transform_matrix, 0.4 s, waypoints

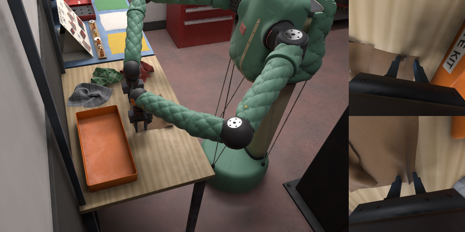R 746 -39 863, 0 0 -100, 100 0 0, 30. L 756 174 863, 0 0 -100, 100 0 0, 35. Base. Camera 967 1176 2011, -25 -65 -72, -95 31 5
right matrix: -0.005 1.000 0.000 0.746 1.000 0.005 -0.003 -0.039 -0.003 0.000 -1.000 0.863; gripper: 0.030
left matrix: 0.000 1.000 -0.001 0.756 1.000 0.000 -0.004 0.174 -0.004 -0.001 -1.000 0.863; gripper: 0.035
base: 0.000 0.000 0.000

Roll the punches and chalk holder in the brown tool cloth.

right matrix: -0.005 1.000 -0.003 0.742 1.000 0.005 -0.003 -0.039 -0.003 -0.003 -1.000 0.861
left matrix: 0.000 1.000 -0.002 0.753 1.000 0.000 -0.005 0.175 -0.005 -0.002 -1.000 0.862; gripper: 0.032
